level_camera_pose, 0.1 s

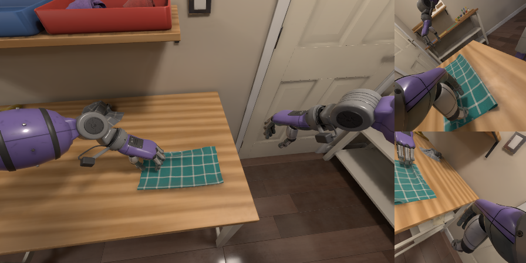R 256 419 332, 0 100 0, -59 0 81, 34, tips 15 23 124, 21 71 125, 4 72 125, -12 71 121. L -160 489 271, 1 100 0, -100 1 -10, 30, tips 15 -24 124, 21 -69 126, 4 -70 125, -12 -70 122. Base. Head -6 49. Camera 1321, 0 75 66, 100 0 0
R564605333500600500441500581034t500500500i500500500m500500500r500500500 L460622318501600500400501490030t500500500i500500500m500500500r500500500 B500500500 E500500

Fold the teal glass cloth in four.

Rr500500501 L460625318501600500400501490030 E500499
